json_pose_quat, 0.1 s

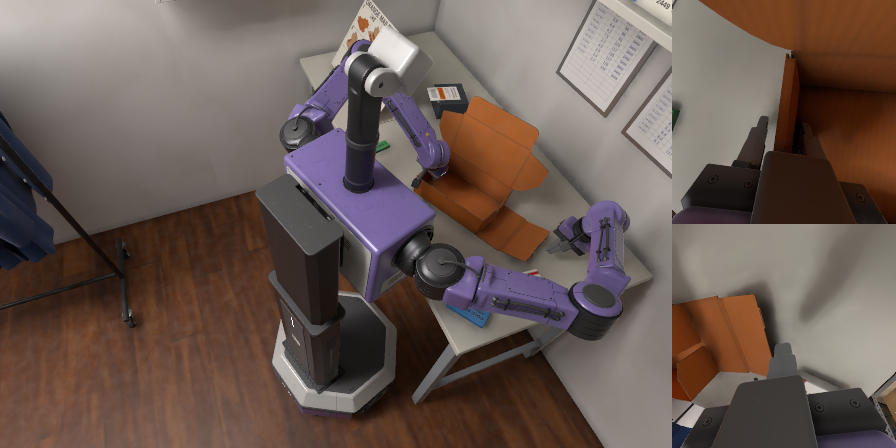R 535 -333 54, -3 26 -97, 12 -96 -26, 0. L 491 110 27, 43 24 -87, 8 -97 -23, 42. Base. Camera -363 -432 1086, 36 44 -82, 79 -62 1
{"right": {"position": [0.535, -0.333, 0.054], "rotation": [0.131, -0.990, -0.061, 0.006], "gripper": 0.000}, "left": {"position": [0.491, 0.110, 0.027], "rotation": [0.123, -0.966, -0.014, -0.227], "gripper": 0.042}, "base": [0.000, 0.000, 0.000]}

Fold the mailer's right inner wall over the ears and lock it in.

{"right": {"position": [0.536, -0.332, 0.053], "rotation": [0.131, -0.990, -0.061, 0.007]}, "left": {"position": [0.493, 0.112, 0.020], "rotation": [0.128, -0.964, -0.014, -0.234]}}
